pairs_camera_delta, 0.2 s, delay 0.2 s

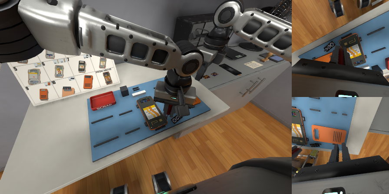R 223 -86 439, 0 68 74, 71 -52 48, 11. L 83 58 384, 0 68 74, -96 -20 18, 12. Base. Head -15 47. Camera 405, 0 -68 -74

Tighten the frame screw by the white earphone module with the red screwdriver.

R: position x=+0 y=+0 z=-1 | L: position x=+0 y=+0 z=+0 rotation rx=-0.1 ry=-34.7 rz=-38.2 grip=-12 | base forward=+0 left=+0 turn_left=+0.0 | head pan=-0.1 tilt=+0.0
